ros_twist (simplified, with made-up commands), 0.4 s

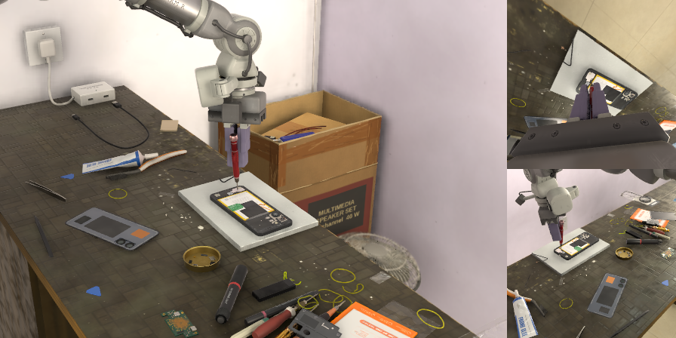R 666 -142 80, -8 -11 -99, 57 -82 4, 10. Camera -110 -1078 667, 59 67 -45, 76 -65 1

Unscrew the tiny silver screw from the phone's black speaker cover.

twist: {linear: {x: 0.001, y: 0.000, z: -0.005}, angular: {x: 0.00, y: 0.00, z: 0.00}}
gripper: {position: 0.001}
